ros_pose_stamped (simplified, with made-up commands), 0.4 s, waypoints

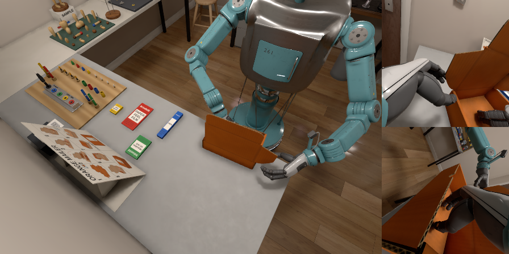R 556 -22 20, 40 8 -91, -8 100 6, 45, tips 15 16 125, 21 77 125, 4 77 125. L 609 165 106, 5 -88 -48, -99 -9 7, 45, tips 15 -17 124, 21 -76 125, 4 -77 125. Base. Camera 1017 117 853, -44 -33 -83, -54 84 -5
right_pose: {position: {x: 0.5558, y: -0.0224, z: 0.0197}, orientation: {x: -0.034, y: 0.977, z: 0.036, w: 0.206}}
right_gripper: {position: 0.0453}
right_thumb: {thumb_x: 0.0146, thumb_y: 0.0165, thumb_z: 0.1245}
right_index: {index_x: 0.0214, index_y: 0.0767, index_z: 0.1255}
right_middle: {middle_x: 0.0039, middle_y: 0.0768, middle_z: 0.1254}
left_pose: {position: {x: 0.6088, y: 0.1651, z: 0.1062}, orientation: {x: 0.646, y: -0.566, z: 0.358, w: 0.365}}
left_gripper: {position: 0.0446}
left_thumb: {thumb_x: 0.0149, thumb_y: -0.0172, thumb_z: 0.1240}
left_index: {index_x: 0.0212, index_y: -0.0765, index_z: 0.1254}
left_middle: {middle_x: 0.0037, middle_y: -0.0771, middle_z: 0.1250}
base: {forward: 0.0000, left: 0.0000, turn_left: 0.000}

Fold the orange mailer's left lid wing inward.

right_pose: {position: {x: 0.5552, y: -0.0229, z: 0.0092}, orientation: {x: -0.034, y: 0.977, z: 0.035, w: 0.206}}
right_gripper: {position: 0.0448}
right_thumb: {thumb_x: 0.0147, thumb_y: 0.0166, thumb_z: 0.1246}
right_index: {index_x: 0.0213, index_y: 0.0769, index_z: 0.1255}
right_middle: {middle_x: 0.0039, middle_y: 0.0773, middle_z: 0.1256}
left_pose: {position: {x: 0.5760, y: 0.1601, z: 0.1115}, orientation: {x: 0.648, y: -0.597, z: 0.346, w: 0.321}}
left_gripper: {position: 0.0451}
left_thumb: {thumb_x: 0.0147, thumb_y: -0.0168, thumb_z: 0.1240}
left_index: {index_x: 0.0212, index_y: -0.0766, index_z: 0.1253}
left_middle: {middle_x: 0.0036, middle_y: -0.0773, middle_z: 0.1250}
base: {forward: 0.0001, left: 0.0000, turn_left: 0.000}
